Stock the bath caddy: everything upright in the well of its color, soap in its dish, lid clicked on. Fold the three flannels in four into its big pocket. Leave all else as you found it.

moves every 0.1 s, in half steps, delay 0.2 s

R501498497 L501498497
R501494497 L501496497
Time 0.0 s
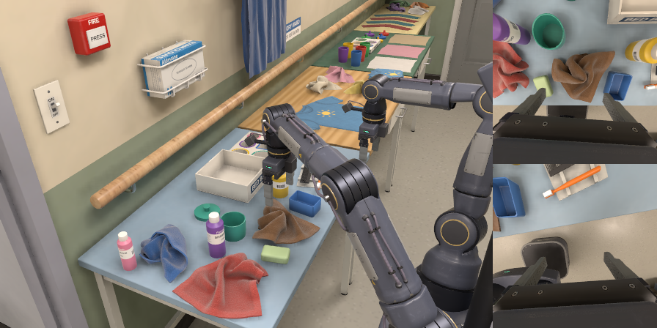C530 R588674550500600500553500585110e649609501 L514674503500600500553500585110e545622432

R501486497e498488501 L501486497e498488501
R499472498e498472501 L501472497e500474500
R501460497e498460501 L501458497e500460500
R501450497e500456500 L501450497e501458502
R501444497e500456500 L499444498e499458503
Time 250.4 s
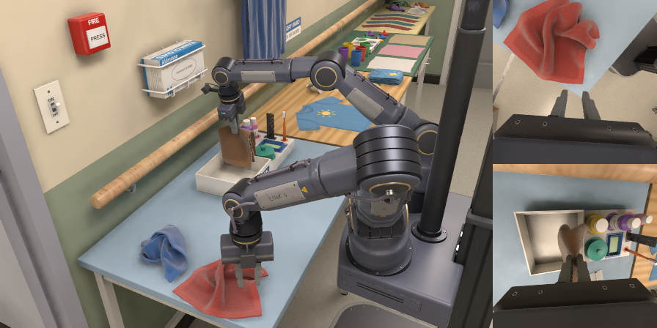C530 R482663582508598520537478590008e552600548 L492684428500600500600500506027e549584393

R506528508496494502500
R508524514496496502500
R511520517498496501500
R512516519
R512518519
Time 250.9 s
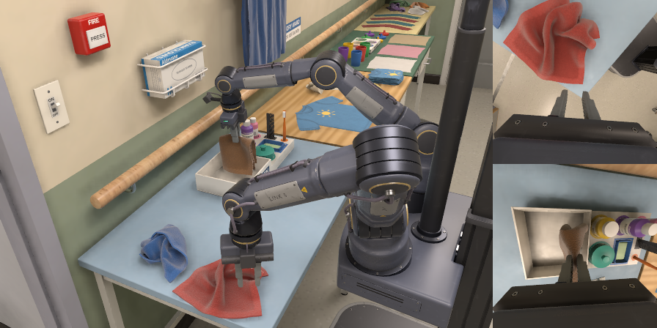C530 R483671584506599516533483593008e553600550 L492684428500600500600500506027e549584393

R511518515500498500500
R506518510503498501500
R503516503504498500500
R500516496504498498500
R498516490504498498500
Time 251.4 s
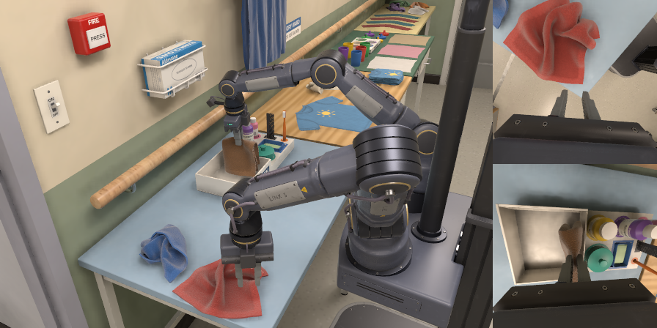C530 R484676587505598518532482593008e553600551 L492684428500600500600500506027e549584393

R496516484504500498500
R494514479506500498500
R490514476506500498500
R490514476506502498500
R490514476
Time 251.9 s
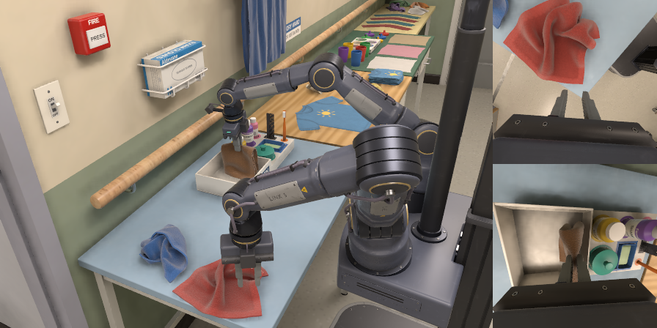C530 R483681583507597521532478592008e550603548 L492684428500600500600500506027e549584393

R489518474502502499500
R489518474500502500500
R489522474498504501500
R489520474497504503500
R489522474495504504500
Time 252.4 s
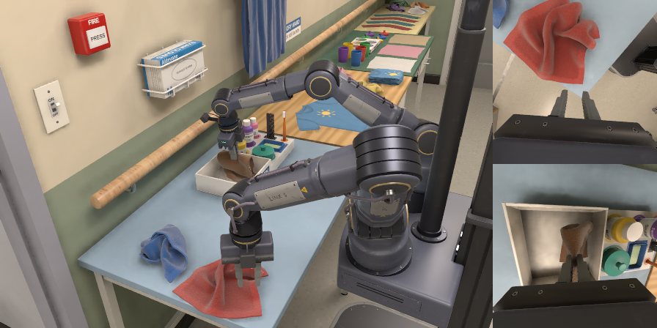C530 R479686577509597523534476591008e547607544 L492684428500600500600500506027e549584393

R489522474494504502500
R490522476493504503500
R491524478491504504500
R492524480491504504500
R492524480489504505500
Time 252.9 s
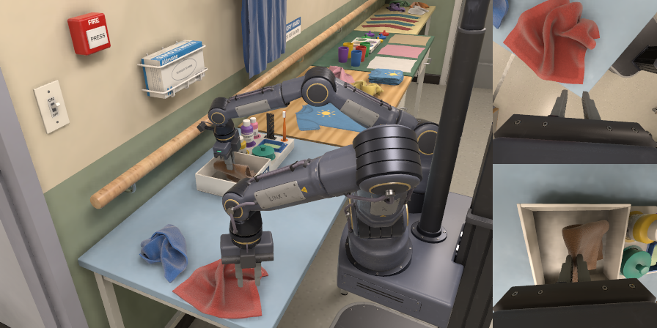C530 R476692570507598517538481590008e545610543 L492684428500600500600500506027e549584393

R494522479490504506500
R494522481490504506500
R493522483490504506500
R495522487487502505500
R495518489487502505500
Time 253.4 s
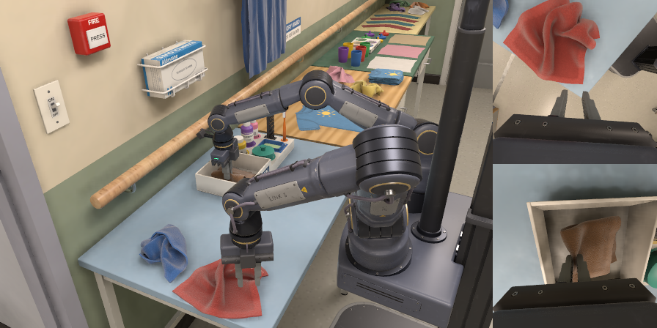C530 R474698565504600509542490590008e544613545 L492684428500600500600500506027e549584393

R498516490489502505500
R499514492493502505500
R500510494495502504500
hold
R502502499496500502500
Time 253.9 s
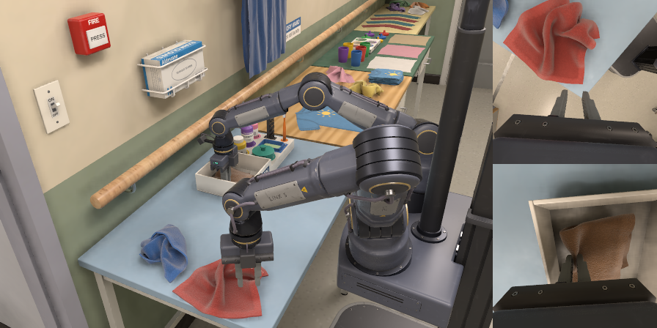C530 R472703562500600501544499590008e544614547 L492684428500600500600500506027e549584393

R502502499
hold
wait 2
R502502499500500500505
hold
R503502501500500500510
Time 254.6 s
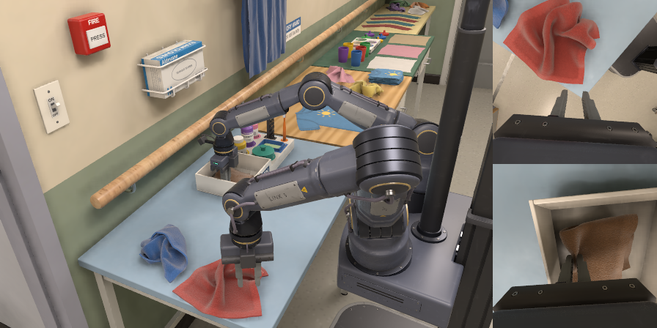C530 R472703562499600500544501590008e544615547 L492684428500600500600500506027e549584393

hold
R503500501498500501508
hold
R503498501500500500500
hold
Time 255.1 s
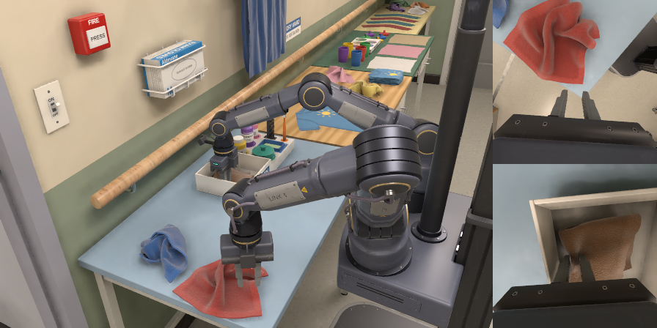C530 R472703562499600500544501590018e544615547 L492684428500600500600500506027e549584393

hold
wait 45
R503498501500500500505
hold
R503492501500500500507
R502482499e501494493
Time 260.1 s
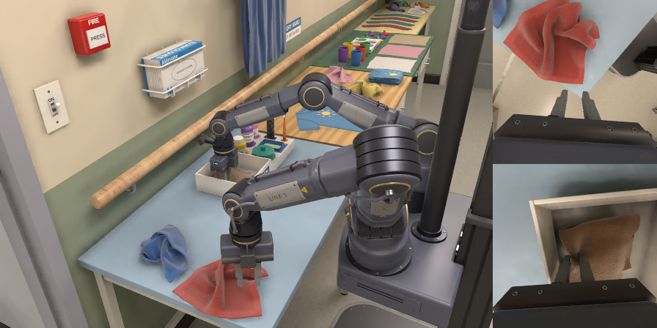C530 R472703562500600500544500590021e544615547 L492684428500600500600500506027e549584393

R502474499e503490492
R502470499e506488493
R502464499
R504454498
R505446496
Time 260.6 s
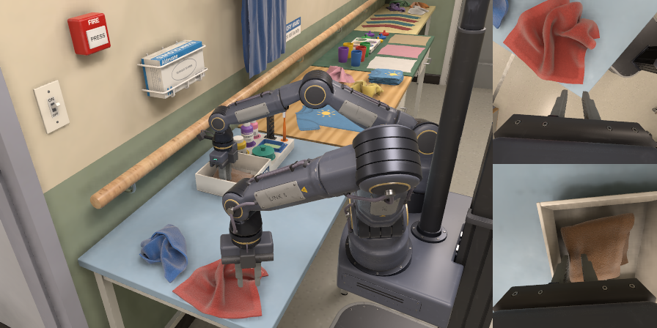C530 R472697561500600500544500590023e545612546 L492684428500600500600500506027e549584393

R507436495
R506436493
R506434493
R504448494
R504466498
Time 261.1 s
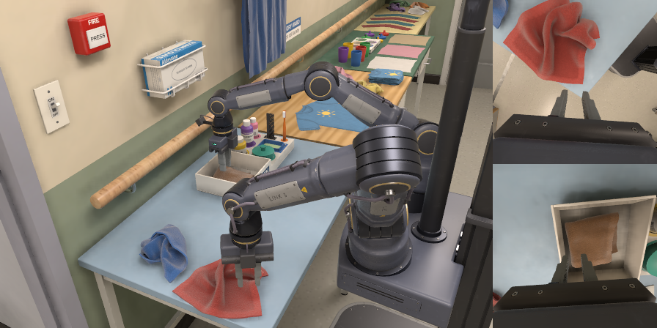C530 R473682560500600500544500590023e548605545 L492684428500600500600500506027e549584393

R504484498
hold
hold
hold
R506500489500498500500
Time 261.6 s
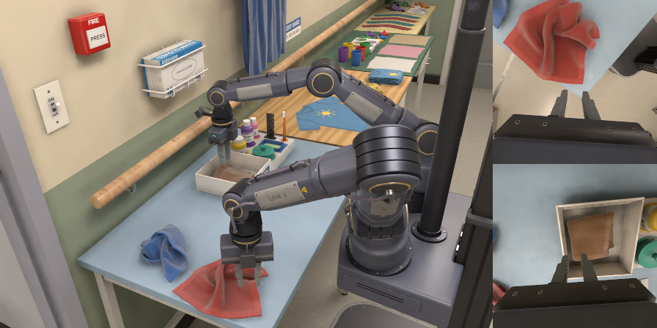C530 R473677560500600500544500590023e549604544 L492684428500600500600500506027e549584393

R510500477500496500500
R517500456500492500500
R523500439500490500500
R528502420500488500500
R530502410500486500500
R533504407498484501500
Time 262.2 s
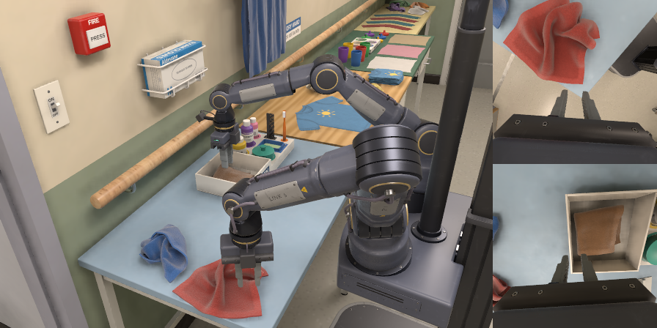C530 R476678549500600500538500592023e552598538 L492684428500600500600500506027e549584393

R535502406498484501500
R534502404500484500500
R532502405500484500500
R532502403500484500500
R534502404500484500503
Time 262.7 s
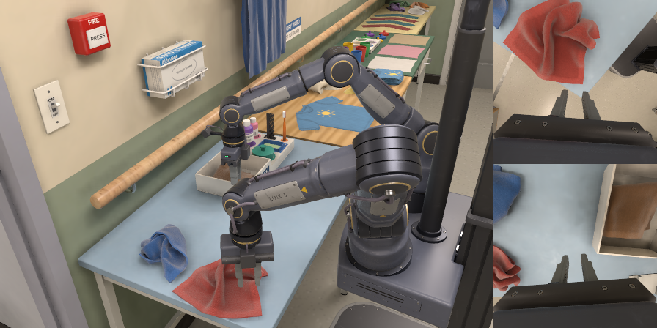C530 R484679524500600500525500597023e558591528 L492684428500600500600500506027e549584393

R534502404500484500500
R534504404500484500500
R532504405500484500500
R532504405498484501500
R533504407497484499500
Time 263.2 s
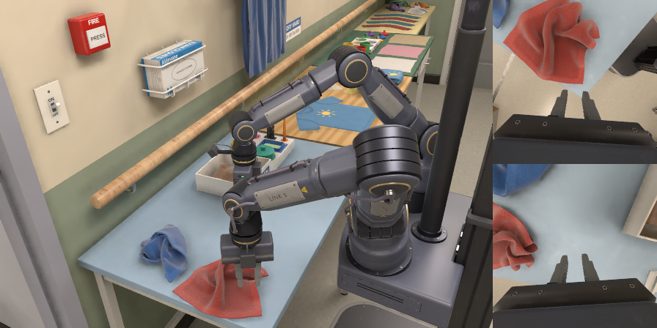C530 R492680500500600500511500599026e561588517 L492684428500600500600500506027e549584393

R529506412499486498500
R524512421500488500500
R520520432500488500500
R513524443498490501500
R511528452500492500500
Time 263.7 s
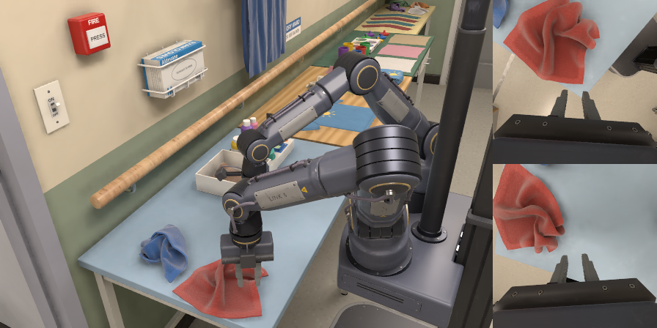C530 R499683477500600500498500600026e563590506 L492684428500600500600500506027e549584393

R506524463500494500500
R507520469500494500500
R505512481
R504506490
hold
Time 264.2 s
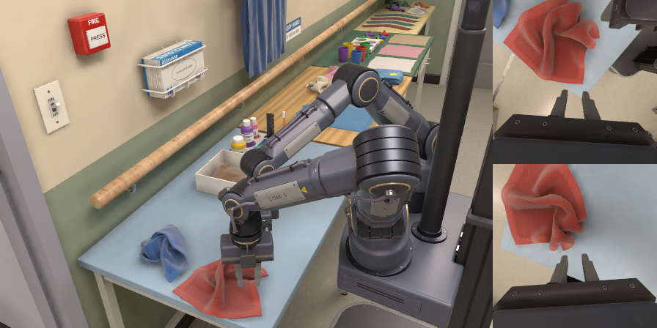C530 R500689466501600500491500600026e561595500 L492684428500600500600500506027e549584393

R502500499
hold
hold
R502502499 L504506500
R502508499498498501500 L504514500
R501516497498496501500 L505524502
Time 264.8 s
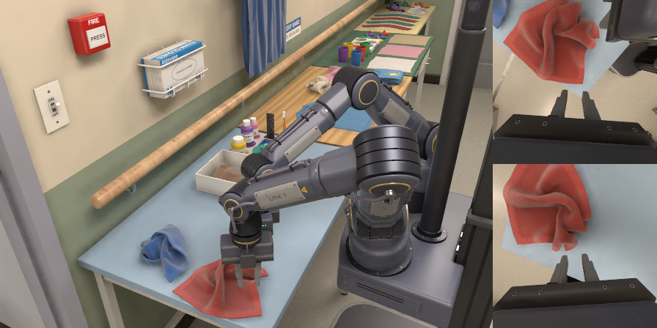C530 R500690465500600500491500600026e561595500 L492684428500600500600500506027e549584393

R500524496500494500497 L506534504
R499530492501492502500e492520481 L506546504
R499532492501492502500 L505552502500502500497
R501534491500492500500 L506552504
R499532492500492500500 L508550503
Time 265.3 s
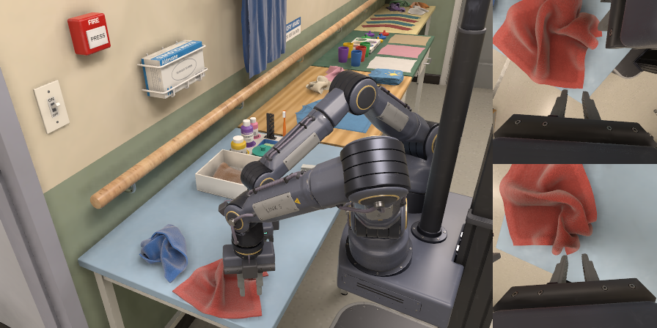C530 R500697463500600500486500599023e559599498 L493694429500600500600500505027e542589390

R500530494500494500500 L506542504499500503497
R502528495500496500500 L505536502
R503524497500496500497 L503526501
R502520499 L503520501
R502516499 L503514501
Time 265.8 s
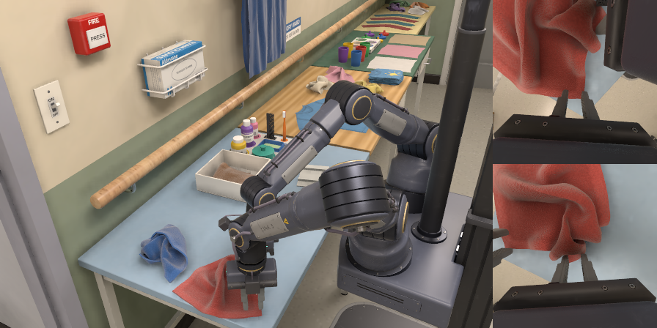C530 R499705462500600500481500598020e556604496 L494705429500600500600500505024e535596386

R503516501 L503512501
R503510501 L502508499
R503508501 L502506499
R503508501500500500503
hold
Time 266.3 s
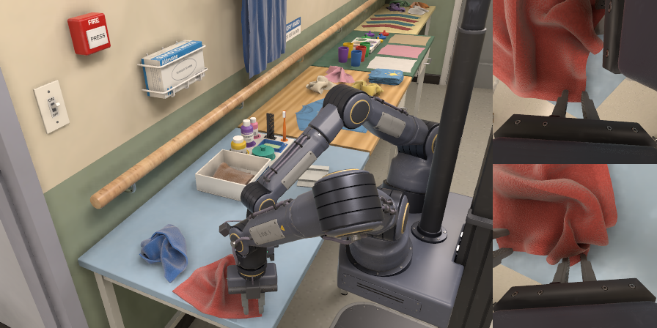C530 R499708462500600500480500598020e555605495 L494708429499600500600501505024e534598385

hold
R503506501500500500497
hold
hold
R503506501499500498506 L502504499500500500497
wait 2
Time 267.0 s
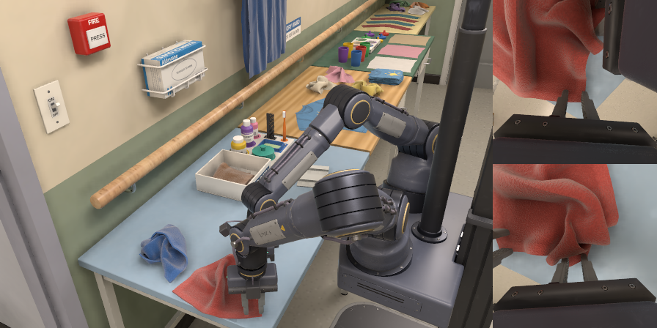C530 R499708461499600500480500598020e556605495 L494708429499600500600501505024e534598385

hold
hold
hold
R503506501500500500497 L503506501499500498496
hold
hold
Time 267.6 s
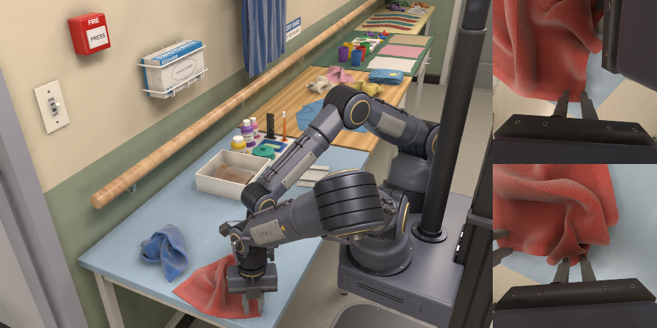C530 R499708461500600500480500598019e555605495 L494708429499600500600501505018e533598385

hold
hold
R503506501500500500497
hold
hold
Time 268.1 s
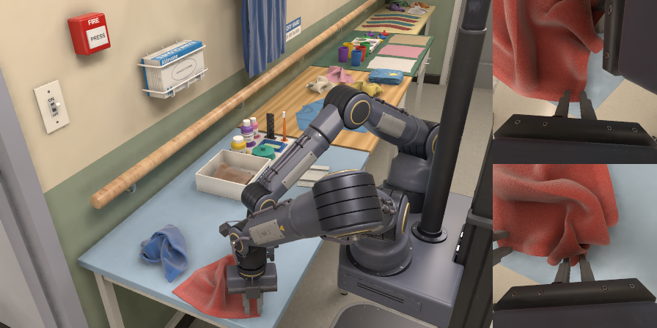C530 R499708461499600500480500598013e556605495 L494708429500600499600500505018e533598385

R503506501499500498497 L502504499502500499496
hold
hold
hold
hold
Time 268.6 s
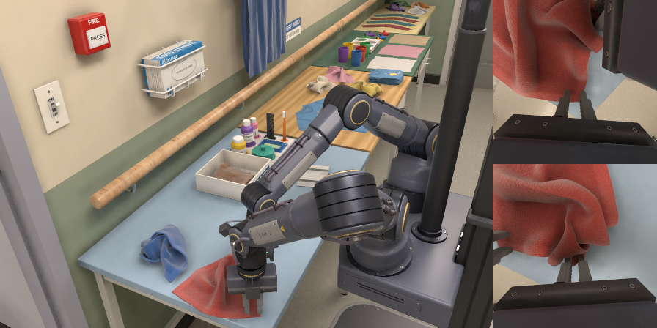C530 R499708461499600500480500598011e555606495 L494708429500600500600500505015e534598385

hold
R503506503500500500497 L504506500500498500496
hold
hold
hold
R504506500 L504504500499500498496
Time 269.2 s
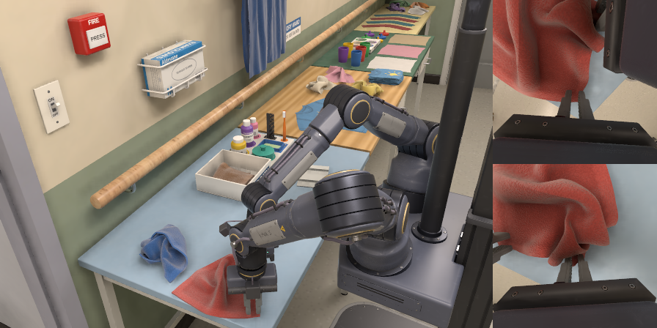C530 R499708462499600500480500598007e556605495 L494708429499600500600501505013e534598385

hold
L502506499
hold
R504506500499500498497 L503506501500500500497
hold
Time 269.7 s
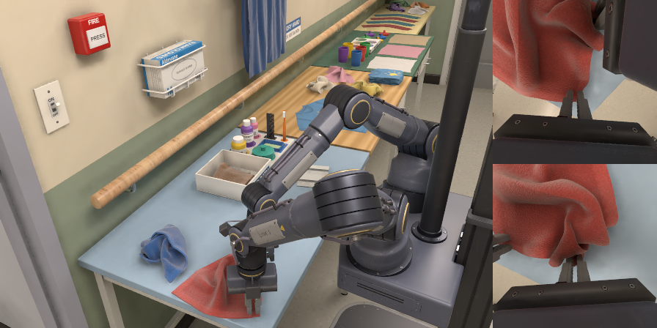C530 R499708462499600500481500598007e556605495 L494708429500600500600500505008e534598385

L504506500500500500506
R504506500500500500506
hold
hold
R503506503499500498490 L504506500502500499495
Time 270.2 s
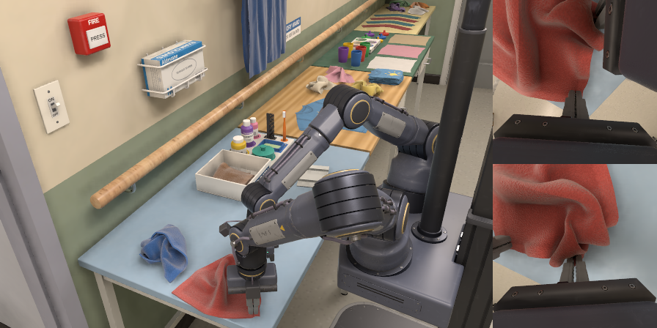C530 R499708461499600500481500598004e556605495 L494708429499600500600501505001e534598385

hold
hold
hold
hold
L502506499
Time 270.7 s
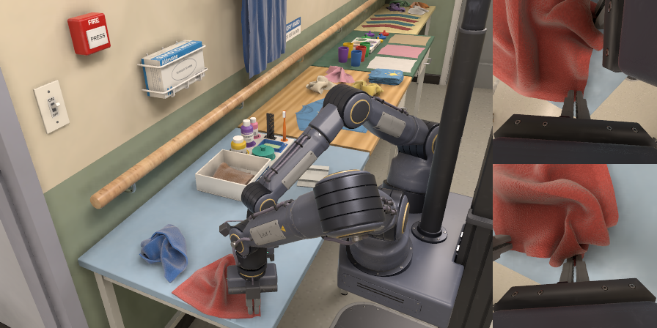C530 R499708461499600499480501598003e555605496 L494708429499600501600501505001e534598385

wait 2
L502504499
L502500499499500498510
L502496499500500500507
L503492501500500500510
L501488502
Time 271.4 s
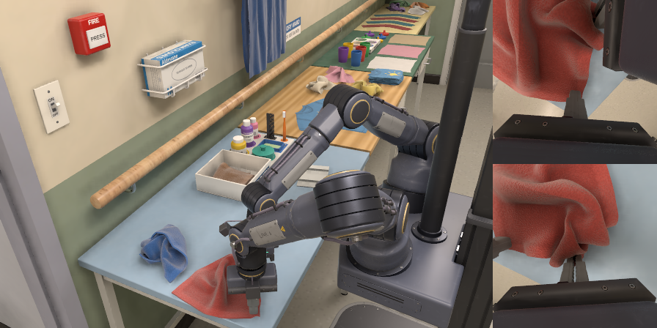C530 R499708461499600499480501598003e556605496 L494707429500600501600500505000e534598385

L498488501498500501514
L496492500
L496494502500500500522
L496496502
L496498500500500500504
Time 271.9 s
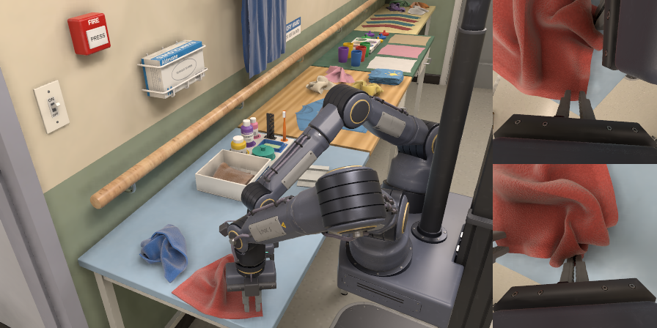C530 R499708461499600499480501598003e556605496 L493705429500600500600500505026e535597386

L496500500
L496504502
L499506503
L501508502
L502510499
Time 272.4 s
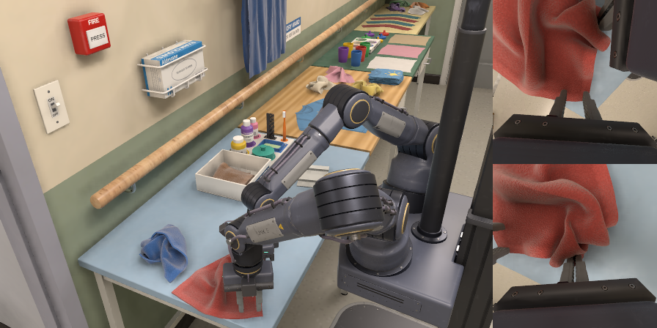C530 R499708461499600499480501598003e556605496 L492706430500600500600500505030e533598385

L502510499
L503506501
L503506501
hold
hold
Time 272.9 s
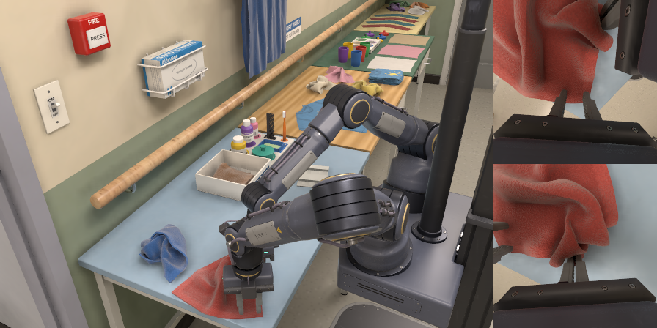C530 R499708461499600499480501598003e555605496 L492708430500600500600500505030e532599385

hold
L502506499500500500497
hold
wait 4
L503506501500500500497
hold
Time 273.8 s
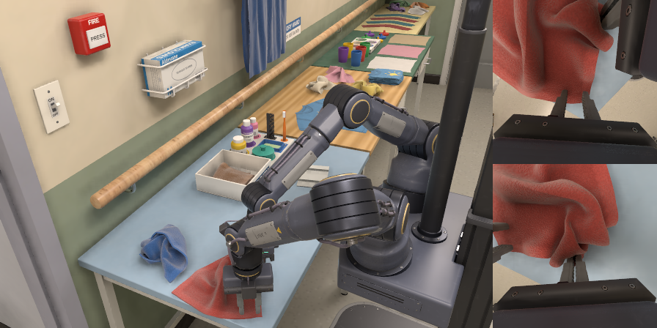C530 R499708461499600499480501598003e555605496 L492708429500600500600500505027e532600385

L503506501500500500497
hold
L503506501500500500497
hold
L502506499500500500497
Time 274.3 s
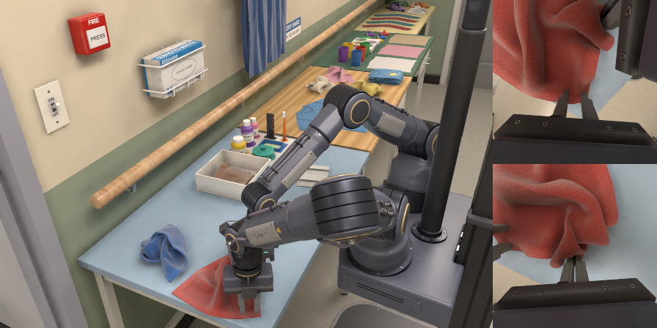C530 R499708461499600499480501598003e555605496 L492708430500600500600500505020e532600385

hold
hold
hold
L503506501500500500496
hold
hold
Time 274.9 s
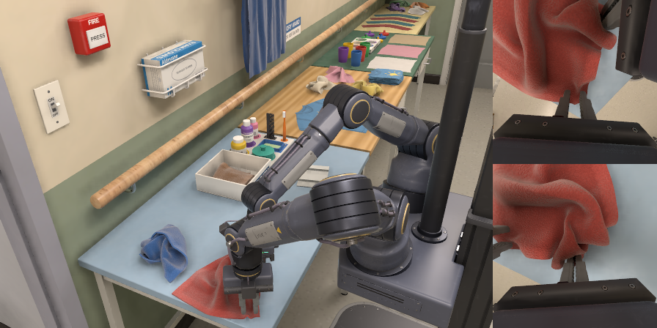C530 R499708461499600499480501598003e555605496 L492708430500600500600500505014e532600385

hold
L504506500500500500496
hold
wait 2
L502506499500500500497
hold
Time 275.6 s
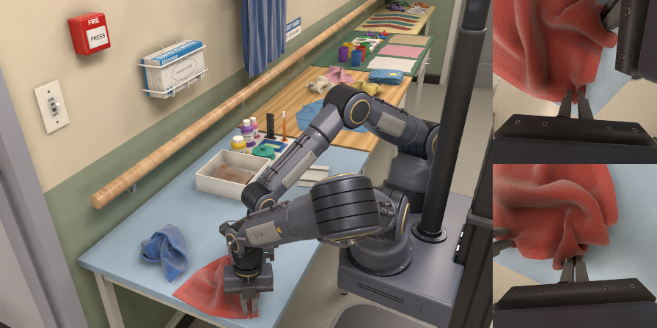C530 R499708461499600499480501598003e555605496 L492708430499600500600501505011e532599385

hold
hold
L502506499499500498497
hold
hold
hold
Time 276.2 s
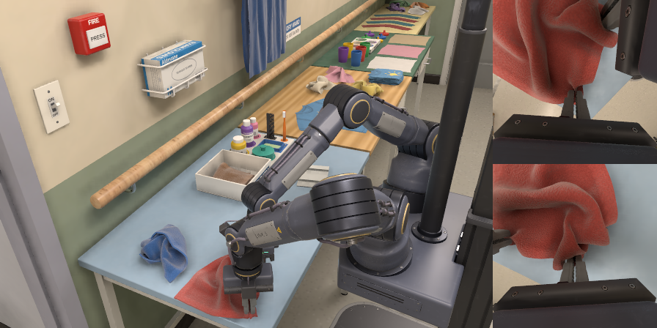C530 R499708461499600499480501598003e555605496 L492708430500600500600500505004e532600385

hold
L504506498500498500490
hold
L504506500500500500500
hold
R503504503 L502504499
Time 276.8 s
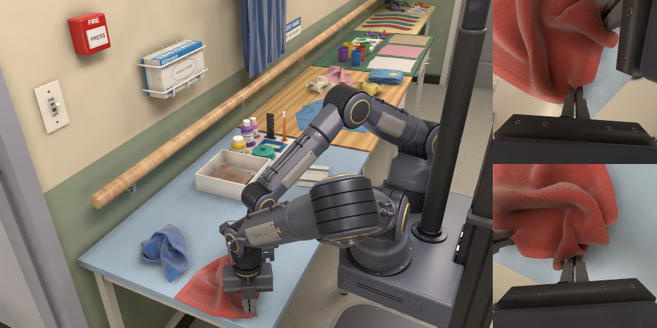C530 R499708461499600499480501598003e555605496 L492708430500600500600500505003e532600385

R503502503 L504502498
R503498503 L504498500
R505492502 L504490500
R503484503 L503484501
R503476501 L503478501
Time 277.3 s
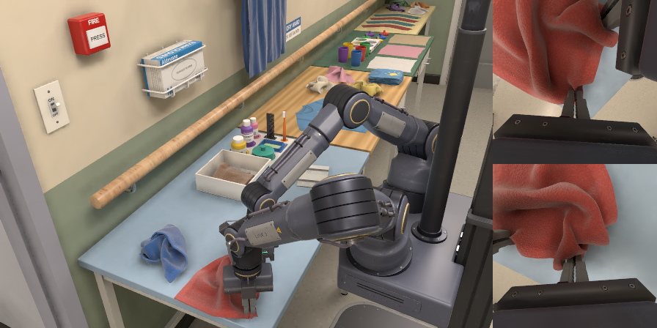C530 R499707462500600499480501598003e556605496 L492707430500600500600500505003e533599385

R503470503 L503472501
R506466504500498500500 L503464503500502500500
R508460510500494500500 L502460506500504500500
R510458513500492500500 L502456506500506500500
R511452517500488500500 L501454508500508500500
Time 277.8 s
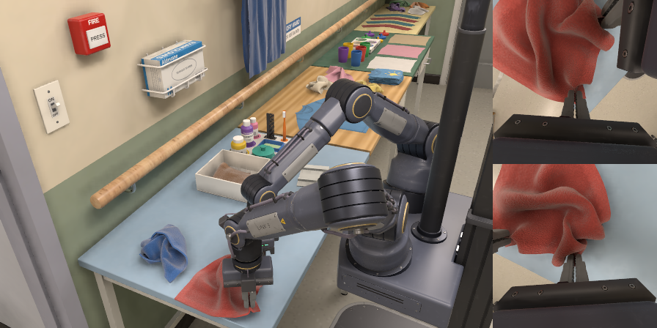C530 R500701462500600499479501598003e558600498 L492700430500600500600500504003e537594387

R515450520500486500500 L502450510500510500500e523470519
R517446525500482500500 L501446513500510500500e525470520
R518444527500480500500 L502444514500512500500e527474517
R518444529502480499500 L502444514500514500500e525480514
R519442531502478499500 L502442514500516500500e526484511
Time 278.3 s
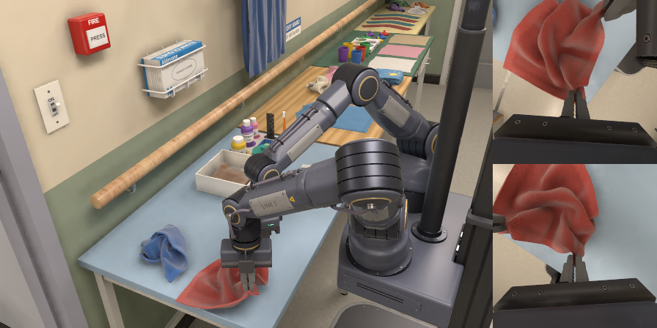C530 R503688467500600499467501595003e563591505 L492688432500600500600500496003e544586392

R521444530500478500500 L504444516500516500500e522488506
R524444531500478500500 L506442519500514500500
R526446532500480500500 L508446520500514500500
R528448536500480500500 L512448523500514500500
R529450540500480500500 L515450526500514500500
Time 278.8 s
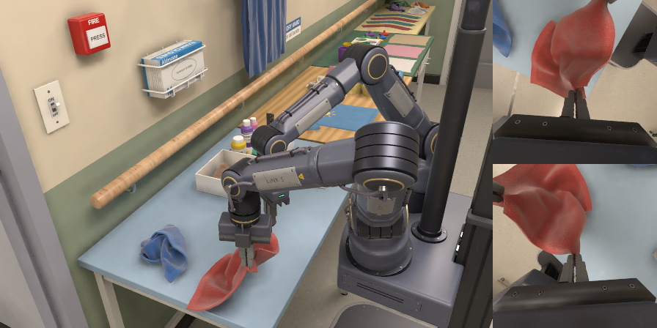C530 R508673475500600500450500587003e570581513 L492673437500600500599500483003e550583394

R532452541500480500500 L519452531500514500500
R536454541500482500500 L521456537500514500500
R537458543500482500500 L524458538502514499500
R538458545502482499500 L527458539502514499500
R540458544502482499500 L527456539500514500500
